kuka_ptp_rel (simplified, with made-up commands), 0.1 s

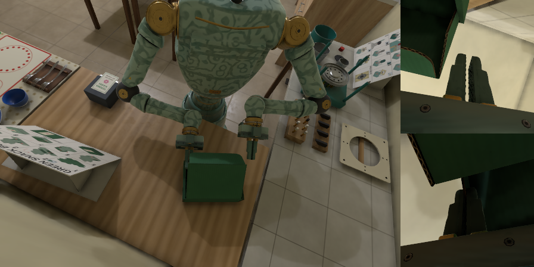R joints 42 32 -79 111 -24 -92 123, 531 -117 875, 100 -2 -4, 3 100 5, 2. L joints 56 42 -84 132 14 -104 119, 494 128 907, 93 -6 -36, 5 100 -3, 6. Torso joints 278. Base. Camera 746 -152 1587, -45 10 -89, -1 99 12

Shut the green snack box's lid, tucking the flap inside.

R: PTP_REL {A1 -0.01, A2 -0.01, A3 -0.02, A4 -0.06, A5 -0.03, A6 0.03, A7 0.04}
R: GRIP(0.0)
L: PTP_REL {A1 3.17, A2 0.44, A3 2.93, A4 -0.23, A5 8.83, A6 1.41, A7 -2.51}
L: GRIP(5.3)
